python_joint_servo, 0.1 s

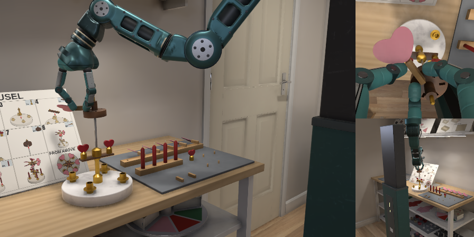R joints -46 29 88 10 -80 160, 427 379 1045, 5 -4 -100, -39 -92 2, 25, tips 0 -21 152, 18 10 152, -18 11 152. Torso joints 832. Base. Camera -368 689 1162, 77 -61 -18, -62 -78 0
arm.servo_j([-0.810, 0.513, 1.539, 0.181, -1.390, 2.793])
arm.gripper.move(0.025)
arm.move_thumb(0.000, -0.021, 0.152)
arm.move_index(0.018, 0.010, 0.152)
arm.move_middle(-0.018, 0.011, 0.152)
torso.move(0.832)
base.move(0.000, 0.000, 0.000)

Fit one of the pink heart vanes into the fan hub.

arm.servo_j([-0.809, 0.519, 1.550, 0.181, -1.408, 2.796])
arm.gripper.move(0.028)
arm.move_index(0.018, 0.011, 0.152)
arm.move_middle(-0.023, 0.013, 0.153)
